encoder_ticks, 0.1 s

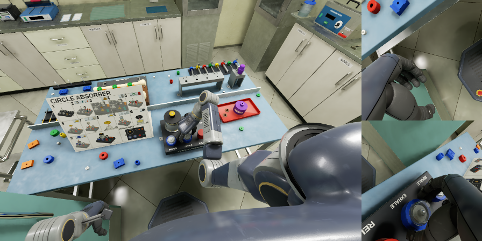R joints -17 23 36 78 21 -114 -113, 412 -160 73, 0 0 -100, -24 97 0, 57, tips 15 10 124, 24 83 125, 6 83 125, -10 41 66, -21 39 60. L joints -26 -51 27 133 19 -76 7, 157 252 93, -47 0 -88, -88 0 47, 40, tips 15 -19 124, 21 -75 125, 4 -74 126, -12 -75 122, -27 -77 109. Torso joints 739. Base. Head -18 56. Camera 99 -22 738, 53 -17 -83, -31 -95 0
1856,2307,2458,2937,2286,747,762,57,15,10,124,24,83,125,6,83,125,-10,41,66,-21,39,60,1756,1463,2350,3564,2268,1182,2127,40,15,-19,124,21,-75,125,4,-74,126,-12,-75,122,-27,-77,109,739,0,0,2048,1840,2689

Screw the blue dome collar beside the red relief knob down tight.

1945,2307,2327,2913,2327,737,750,50,15,15,124,24,78,125,6,78,125,-10,41,66,-21,39,60,1756,1463,2350,3565,2268,1180,2127,40,15,-19,125,21,-74,126,4,-74,126,-12,-75,122,-27,-77,109,738,0,0,2048,1840,2688
